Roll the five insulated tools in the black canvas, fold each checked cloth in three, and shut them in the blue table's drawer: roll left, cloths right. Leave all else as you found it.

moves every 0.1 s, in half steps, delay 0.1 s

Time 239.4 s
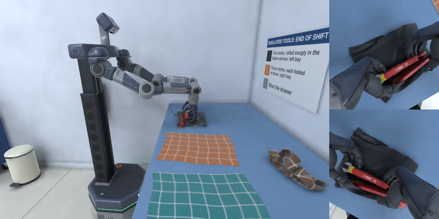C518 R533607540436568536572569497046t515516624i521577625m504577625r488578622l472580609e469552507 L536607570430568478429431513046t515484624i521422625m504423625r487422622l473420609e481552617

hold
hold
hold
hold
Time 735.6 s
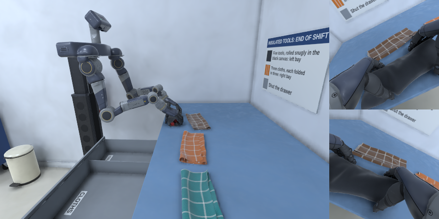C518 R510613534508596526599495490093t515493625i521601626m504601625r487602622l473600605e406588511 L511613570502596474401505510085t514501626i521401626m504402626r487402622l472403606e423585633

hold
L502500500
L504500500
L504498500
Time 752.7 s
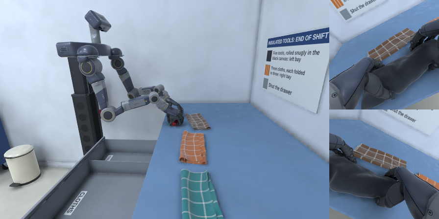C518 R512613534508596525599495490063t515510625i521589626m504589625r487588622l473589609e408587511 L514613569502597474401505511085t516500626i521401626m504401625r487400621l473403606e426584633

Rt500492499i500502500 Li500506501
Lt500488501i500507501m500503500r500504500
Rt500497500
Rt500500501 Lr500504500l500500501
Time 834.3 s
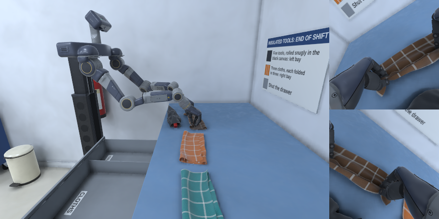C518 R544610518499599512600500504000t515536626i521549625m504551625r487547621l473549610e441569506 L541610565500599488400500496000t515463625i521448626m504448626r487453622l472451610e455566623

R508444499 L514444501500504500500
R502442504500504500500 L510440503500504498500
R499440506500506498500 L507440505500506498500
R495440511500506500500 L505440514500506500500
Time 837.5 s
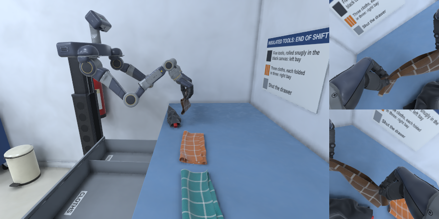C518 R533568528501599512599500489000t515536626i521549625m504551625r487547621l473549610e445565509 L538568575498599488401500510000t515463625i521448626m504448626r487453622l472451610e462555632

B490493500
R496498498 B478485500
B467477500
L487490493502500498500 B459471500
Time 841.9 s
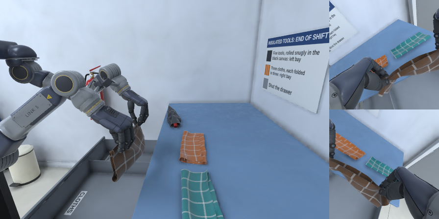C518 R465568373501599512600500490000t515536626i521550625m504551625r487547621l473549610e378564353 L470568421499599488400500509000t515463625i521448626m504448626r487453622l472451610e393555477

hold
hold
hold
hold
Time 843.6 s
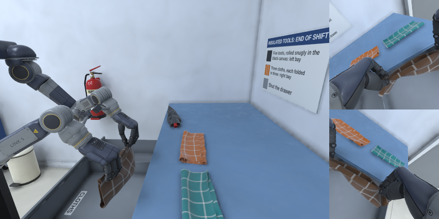C518 R452595372501599512600500490000t515536626i521550625m504551625r487547621l473549610e358580353 L457595419499599488401500510000t515463625i521448626m504448626r487453622l472451610e378572479

R494586497 L492586499
R494582497 L492582499
R492574499 L492574499
R490564499 L490564499
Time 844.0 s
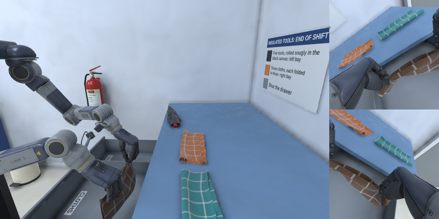C518 R451614371501599512599500489000t515536626i521550625m504551625r487547621l473549610e350584354 L456614419498599488401500510000t515463625i521448626m504448626r487453622l472451610e371577477

R488554501 L488554499
R484546501 L484546501
R480540502 L480540502e482508504
R476532502 L476532502
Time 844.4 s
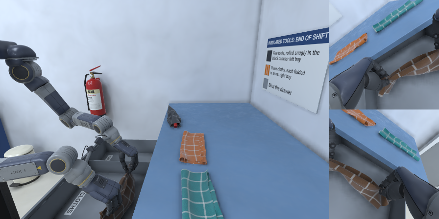C518 R449627371501599512599500489000t515536626i521550625m504550625r487547621l473549610e345586354 L454627419498599488401500510000t515463625i521448626m504448626r487453622l472451610e366580476

R472526503 L472526505
R468520503 L468522503
R464518503 L464518503
R460518504 L462516504
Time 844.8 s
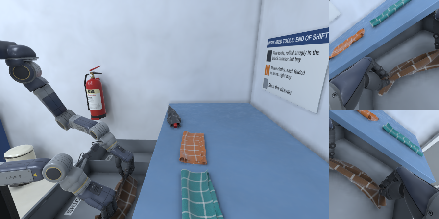C518 R443633372501599512599500489000t515537626i521550625m504550625r487547621l473549610e339588355 L448633420499599488401500510000t515463625i521448626m504448626r487453622l472451610e359583476

R460516504 L460516506
R462516504 L460516504
R464518503 L462518504
R466520503 L466520503
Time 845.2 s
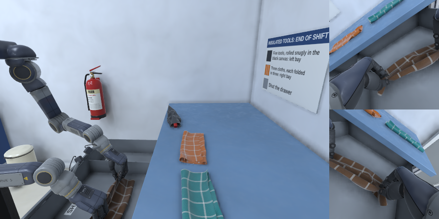C518 R435637373501599512599500489000t515537626i521550625m504550625r487547621l473549610e331589356 L440637420499599488401500510000t515463625i521448626m504448626r487453622l472451610e350587475

R466520503 L468520503
R468520503 L468520503
R470520503 L470520505
R470522503 L472520505
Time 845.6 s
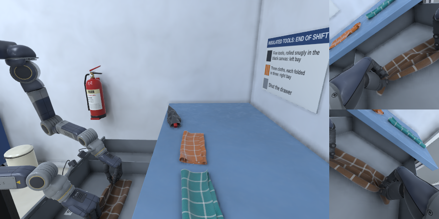C518 R428642374501599512599500489000t515537626i521550625m504550625r487547621l473549610e324590357 L433642421499599488401500510000t515463625i521448626m504448626r487453622l472451610e340589472

R472520503 L474520502
R476520502 L474520502
R480518502 L476520504
R480518502 L482516502
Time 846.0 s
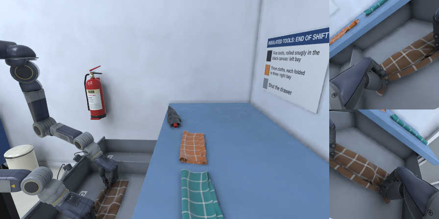C518 R423646374502599512599500489000t515537626i521550625m504550625r487547621l473549610e318590357 L427646422499599488401500510000t515463625i521448626m504448626r487453622l472451610e333590468

R484514501 L484514501
R488512501 L488514501
R490512501 L490514501
L492514501
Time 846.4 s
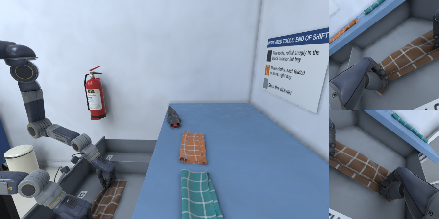C518 R420648375502599512599499489000t515537626i521550625m504550624r487547621l473549610e316589357 L425648422500599488401501510000t515463625i521448626m504448626r487453622l472451610e329590466

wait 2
L494512501
R494506501t501519494 L494510501m500504498
R494504501t501515495i499496498m500499500r500503501l499502500 L494506501t501487495i499507497m500502498r500497500l500498500
R496500500t500508498i500501500m500502501r500506501l500504500 L494502501t500493498i499501499m500499500r500493500l500494500
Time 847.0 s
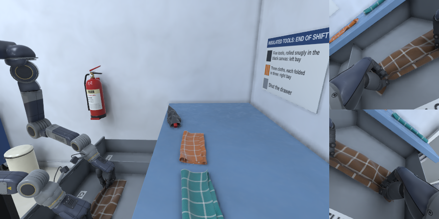C518 R419648375502599512599499489000t515537626i521550626m504550624r487547621l473550610e316589358 L424648422500599488401501510000t515463625i521448626m504448625r487453622l472451610e328590465

R496496500t500498499i500508500m500509501r500509500l500508500 L496498500t500502499i500493500m500493500r500489500l499488501
R496494498t500502498i500506500m500505500l500505500 L496496500t500500499i500496499m500496500r500492500l499491500
R496494500t500494498i500513499m501511500r500511500l500508500 L496494500t500506499i500491499m500490500r500492500l500491500
R496496500t500498500i500505499m500504500r500504500l500505500 L494496501t500503500i500496500m500496500r500496500l501497499
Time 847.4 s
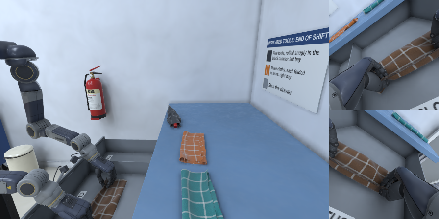C518 R419648374501599512599500489004t515537624i521556626m504556625r488556621l473557609e315590358 L424648422499599488401500510006t515464624i521443625m504443625r487443621l472440610e328590465

R494498501t500492501i500507500m500507501r500508500l500509500 L494498499t500507500i500494500m500494500r500493500l501494499
R492498501 L494498501
R492498501t500493500i500505500m500506500r500507500l500507500 L492498501t500506500i500495500m500495500r500494500l500494500
R492498501t500497500i500502500m500502500r500502500l500503500 L490498501
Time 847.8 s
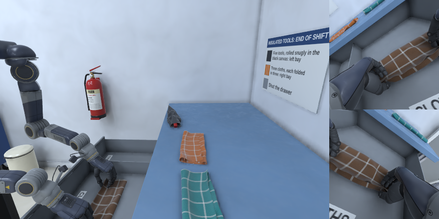C518 R418648375501599512599500489020t515530625i521565625m504564626r487565621l473566609e314589358 L423647422499599488401500510020t515471624i521436625m504435625r487435621l473433609e326590464

R492498501t500495500i500505500m500505500r500504500l499505500 L492498501t500505500i500495500m500495500r500495500l500495500
R494498501t500497500i500503500m500503500 L494498501
R496494500t500495500i500505500m500505500r500505500l500506500 L496494502t500505500i500495500m500495500r500495500l500495500
R498488500t500497500i500502500m500503500r500503500l500503500 L498488502
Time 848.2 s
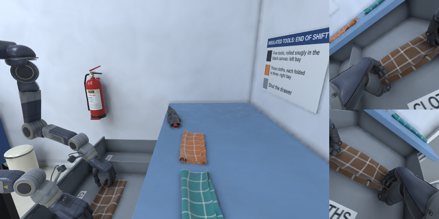C518 R416647375501599512599500489030t515525625i521569625m504569625r487570621l472572610e313589358 L421647422499599488401500510031t515476624i521430625m504430625r487430621l473428609e324589462

R500476500t500495500i500504500m500505500r500504500l500504500 L500476500t500504500i500496500m500496500r500496500l500496500
R502466500m500503500 L502466498t500504500i500496500m500497500r500497500l500497500
R502462500t500496500i500504500m500503500r500503500l500503500 L504462500
R504464502i500503500m500503500r500503500l500503500 L504464500t500503500i500498500m500498500r500498500l499498500
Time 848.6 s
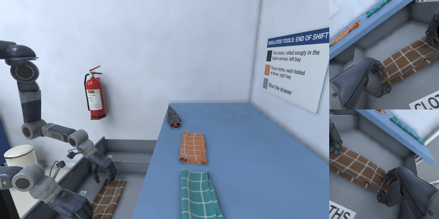C518 R417641375501599512599500489039t514520625i521574625m504574626r487574621l472577610e313589358 L422641422499599488400500510041t515481624i521425625m504425625r487425622l473423609e324589462

R506466501m500502500 L504466500
R506468499t501498500i500502500m500502500r500502500 L506468499i500499500m500498500r500498500l500498500
R506470499 L506472499
R506474499l500501500 L506474499t500501500i500499500
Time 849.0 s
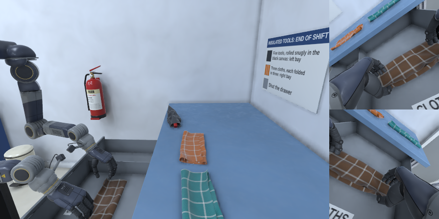C518 R418634375501599512599500489045t515517625i521577625m504577626r487577621l472579610e314589358 L423634422499599488401500510045t515483624i521424625m504423625r487423622l473421609e326590464

R504482500t500499500 L504482500
R502488500 L502488500
hold
R500498500
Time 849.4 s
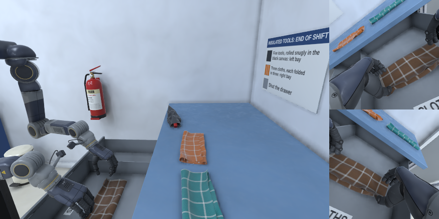C518 R419631374501599512599500489046t515516625i521577625m504577626r487577621l473580610e316590358 L424631422499599488401500510046t515484624i521423625m504423625r487422621l473421609e329590466

hold
hold
R502486500 L502486500
R506470499 L506470499
R512452499 L512452497
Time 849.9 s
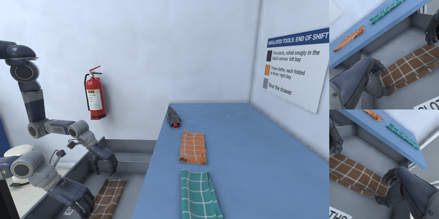C518 R420630374501599512599500489046t515516625i521577625m504577626r487577621l473580610e316590357 L425630422499599488401500510046t515484624i521423625m504423625r487422621l473421609e330590466

R520438496 L520438496e558496537
R530428495 L532428495
R539424492 L542426496
R549430491 L549432491
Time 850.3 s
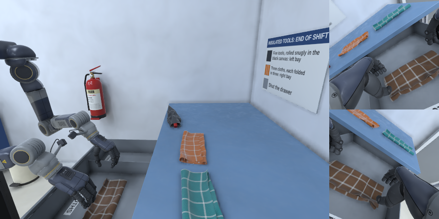C518 R424617374501599512599500489046t515516625i521577625m504577626r487577621l473580610e324590357 L429617421499599488400500510046t515484624i521423625m504423625r487422621l473421609e342589473

R559440488 L557440491
R569448486 L569448486
R579454483 L581452482
R587462482 L587460482
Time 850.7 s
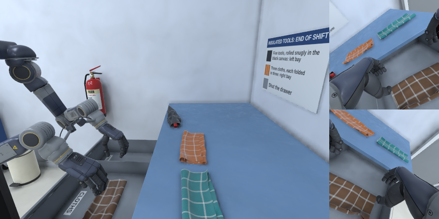C518 R438604371501599512599500489046t515516625i521577625m504577626r487578621l473580610e342587355 L443604419498599488401500510046t515484624i521423625m504423625r487422621l473421609e363581478

R589470482 L589468484e581444490
R587478484500498498500 L585478484e571446485
R587486486 L583486486500498498500e560450476
R587492486500498498500 L583492488e553452469
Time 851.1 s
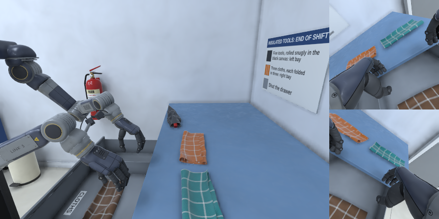C518 R458597367501599512600501490046t515516625i521577625m504577626r487578621l473580610e361579353 L462597415498599488401499510046t515484624i521423625m504423625r487422621l473421609e382569475

R585494486500496498500 L581496488500496498500e551450465
R577496489 L573498491
R566496492500498498500 L562498492
R548498496 L544498496500498498500
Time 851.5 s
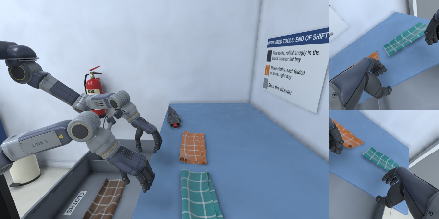C518 R477596364500599512600501492046t515516625i521577625m504577626r487578621l473580610e375567352 L480596412498599488400499508046t515484624i521423625m504423625r487422621l473421609e393558468

R530498495 L526500500
R512500499 L512500501
hold
hold
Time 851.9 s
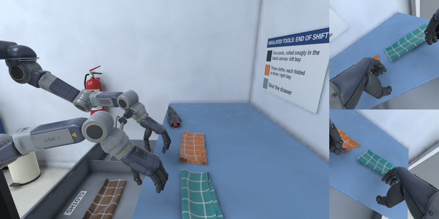C518 R484596363500599512600501493046t515516625i521577625m504577626r487578621l473580610e381560352 L488596411498599488400499507046t515484624i521423625m504423625r487422621l473421609e397553463

R498498500
hold
hold
L496500502
hold
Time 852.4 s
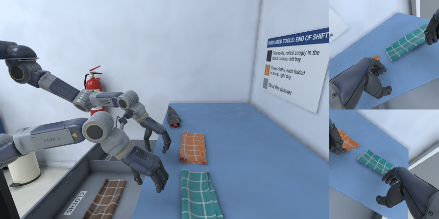C518 R485596363501599512600500493046t515516625i521577625m504577626r487578621l473580610e381561352 L488596411499599488400500507046t515484624i521423625m504423625r487422621l473421609e396553463

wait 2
E500508
E500529
E500554
E500567
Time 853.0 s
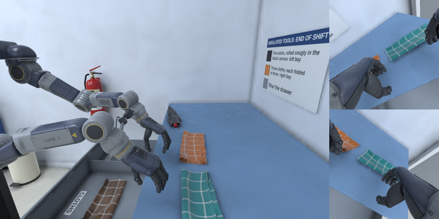C518 R485596363501599512600500493046t515516625i521577625m504577626r487578621l473580610e381561352 L488596411499599488400500507046t515484624i521423625m504423625r487422621l473421609e396553463

E500557
hold
hold
hold
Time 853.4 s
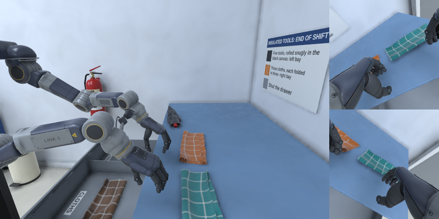C518 R485596363501599512600500493046t515516625i521577625m504577626r487578621l473580610e381561352 L488596411499599488400500507046t515484624i521423625m504423625r487422621l473421609e396553463

hold
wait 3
E500492
E500472
E500451
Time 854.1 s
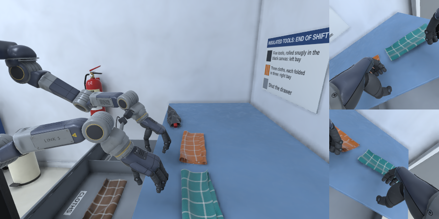C518 R485596363501599512600500493046t515516625i521577625m504577626r487578621l473580610e381561352 L488596411499599488400500507046t515484624i521423625m504423625r487422621l473421609e396553463

E500442
E500455
hold
hold
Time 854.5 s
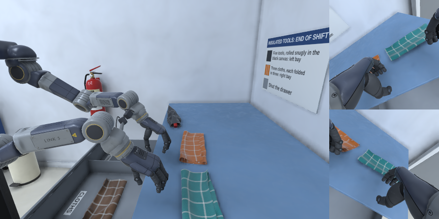C518 R485596363501599512600500493046t515516625i521577625m504577626r487578621l473580610e381561352 L488596411499599488400500507046t515484624i521423625m504423625r487422621l473421609e396553463

hold
hold
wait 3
B504497500
B513490500
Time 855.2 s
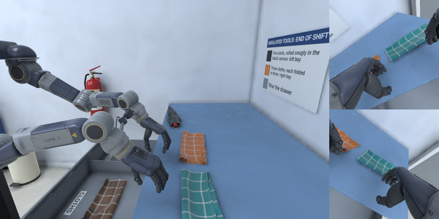C518 R485596363501599512600500493046t515516625i521577625m504577626r487578621l473580610e381561352 L488596411499599488400500507046t515484624i521423625m504423625r487422621l473421609e396553463

B525481499
B534474499
B540469498
B543467498
